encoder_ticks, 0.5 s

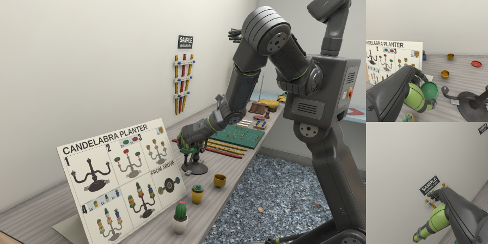R joints 67 35 -26 130 32 -88 115, 505 -121 570, 62 75 -23, 78 -61 13, 96, tips 15 -12 123, 21 106 124, 4 106 125, -13 107 122, -28 104 102. L joints 2 116 -57 139 -14 -41 167, 315 410 163, 34 -30 -89, -69 -72 -2, 33, tips 15 -13 124, 16 -78 126, 6 -45 63, -10 -43 56, -22 -42 51. Torso joints 449. Base. Camera -260 1169 545, 60 -74 -29, -76 -65 9
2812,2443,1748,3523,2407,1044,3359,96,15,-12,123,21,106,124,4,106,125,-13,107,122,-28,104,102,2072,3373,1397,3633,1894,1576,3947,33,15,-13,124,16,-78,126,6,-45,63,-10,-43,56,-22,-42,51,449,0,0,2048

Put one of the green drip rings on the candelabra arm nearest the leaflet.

2812,2443,1747,3523,2406,1044,3359,96,15,-12,123,21,106,124,4,106,125,-13,107,122,-28,104,102,2097,3298,1452,3633,2023,1532,3806,18,16,-29,123,17,-62,123,6,-45,63,-10,-44,55,-21,-42,51,448,0,0,2048
